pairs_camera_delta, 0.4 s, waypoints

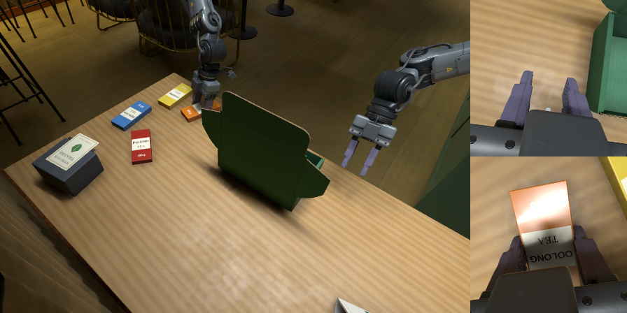R -120 -169 998, -25 72 65, -55 -66 51, 57. L 302 26 720, -33 90 27, -80 -42 42, 38. Base. Camera 678, 5 -64 -77

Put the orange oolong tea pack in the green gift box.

R: position x=+5 y=-69 z=-83 rotation rx=+0.0 ry=+0.0 rz=+0.0 grip=-4 | L: position x=+0 y=+0 z=+0 | base forward=+0 left=+0 turn_left=+0.0
